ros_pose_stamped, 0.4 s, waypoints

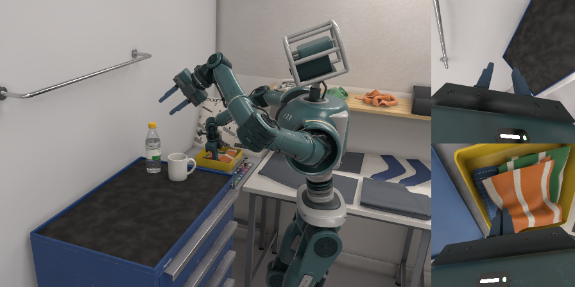R 423 -576 46, -10 -22 -97, -31 -92 24, 3. L 510 201 565, 77 0 -64, -64 0 -77, 40. Base. Camera 240 1509 973, 8 -92 -37, -100 -10 2
right_pose: {position: {x: 0.4228, y: -0.5760, z: 0.0462}, orientation: {x: 0.980, y: -0.159, z: -0.029, w: 0.119}}
right_gripper: {position: 0.0026}
left_pose: {position: {x: 0.5098, y: 0.2013, z: 0.5655}, orientation: {x: -0.641, y: 0.641, z: -0.298, w: 0.300}}
left_gripper: {position: 0.0399}
base: {forward: 0.0000, left: 0.0000, turn_left: 0.000}

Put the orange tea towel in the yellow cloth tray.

right_pose: {position: {x: 0.4243, y: -0.5754, z: 0.0395}, orientation: {x: 0.980, y: -0.160, z: -0.018, w: 0.117}}
right_gripper: {position: 0.0018}
left_pose: {position: {x: 0.5097, y: 0.2016, z: 0.5655}, orientation: {x: -0.642, y: 0.641, z: -0.297, w: 0.299}}
base: {forward: 0.0002, left: 0.0000, turn_left: 0.000}
